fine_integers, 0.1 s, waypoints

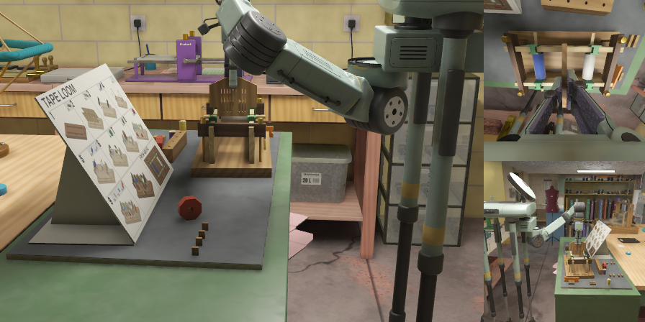R 564 -136 1074, 0 0 -100, 8 -100 0, 6. Base. Camera 400 1306 1306, 9 -95 -29, -100 -10 0
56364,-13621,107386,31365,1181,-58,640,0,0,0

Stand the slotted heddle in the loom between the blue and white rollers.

56357,-13606,106792,31488,1043,-44,31,-24,-13,-1
